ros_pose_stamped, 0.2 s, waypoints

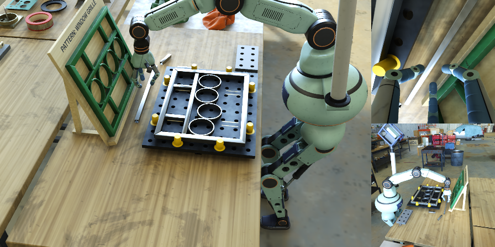R 646 95 59, -1 0 -100, 100 0 -1, 42, tips 0 -29 147, 25 15 147, -25 15 146. Base. Camera 270 1486 1098, 11 -74 -67, -99 -14 -1
pose: {position: {x: 0.6455, y: 0.0952, z: 0.0593}, orientation: {x: -0.708, y: -0.706, z: 0.003, w: 0.002}}
gripper: {position: 0.0417}
thumb: {thumb_x: 0.0000, thumb_y: -0.0288, thumb_z: 0.1467}
index: {index_x: 0.0248, index_y: 0.0145, index_z: 0.1466}
middle: {middle_x: -0.0251, middle_y: 0.0145, middle_z: 0.1464}
base: {forward: 0.0000, left: 0.0000, turn_left: 0.000}

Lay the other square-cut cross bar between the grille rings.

pose: {position: {x: 0.6456, y: 0.0952, z: 0.0503}, orientation: {x: -0.707, y: -0.707, z: 0.001, w: 0.000}}
gripper: {position: 0.0418}
thumb: {thumb_x: 0.0000, thumb_y: -0.0289, thumb_z: 0.1470}
index: {index_x: 0.0251, index_y: 0.0148, index_z: 0.1467}
middle: {middle_x: -0.0251, middle_y: 0.0141, middle_z: 0.1466}
base: {forward: 0.0000, left: 0.0002, turn_left: 0.000}
